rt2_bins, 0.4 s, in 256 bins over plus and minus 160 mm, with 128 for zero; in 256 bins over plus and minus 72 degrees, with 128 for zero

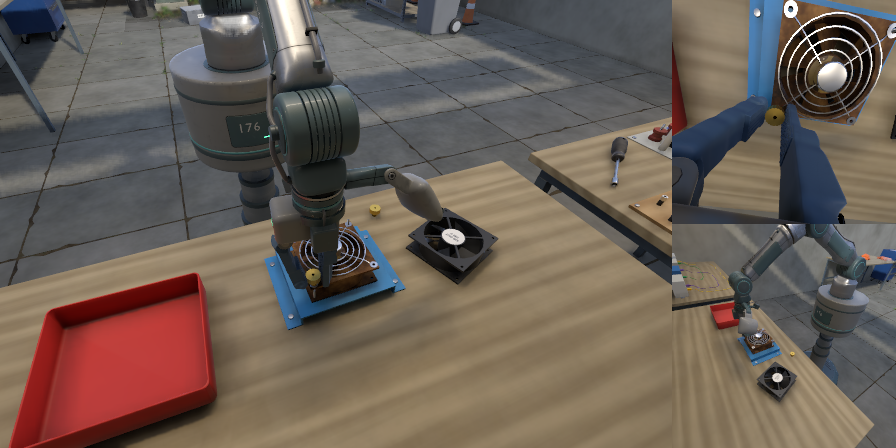R 710 -34 80, 0 0 -100, 16 99 0, 22. Camera 1027 -149 503, -67 30 -68, 40 92 1

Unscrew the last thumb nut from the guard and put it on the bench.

0 121 125 128 128 128 219 255
